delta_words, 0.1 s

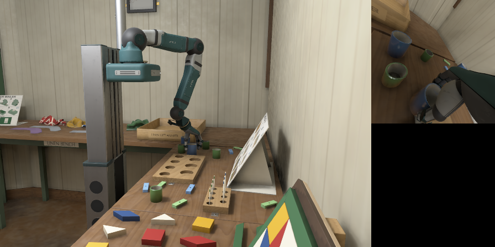R 40 405 1540, 0 100 0, 82 0 57, 59, tips 16 4 124, 21 77 125, 4 79 125. Base. Camera 456, 0 17 99, 100 0 0

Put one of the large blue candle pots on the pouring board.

R right 0 close 5t500500500i500496500m500495500 B500500500
